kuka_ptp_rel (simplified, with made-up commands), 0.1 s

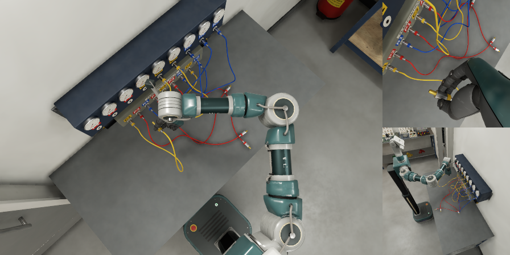R joints 100 47 -92 95 -83 89 -35, 568 -132 371, 12 65 -75, -5 -75 -66, 10, tips 13 32 124, 22 55 125, 6 57 125, -10 43 56, -22 42 51. Torso joints 867. Base. Camera 323 -63 1322, 16 -15 -97, -69 -72 0

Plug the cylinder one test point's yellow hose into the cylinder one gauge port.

PTP_REL {A1 0.02, A2 0.04, A3 0.01, A4 0.07, A5 0.00, A6 0.00, A7 0.04}
GRIP(0.0)
SET_base({forward -0.7, left -13.9, turn_left 0.01})
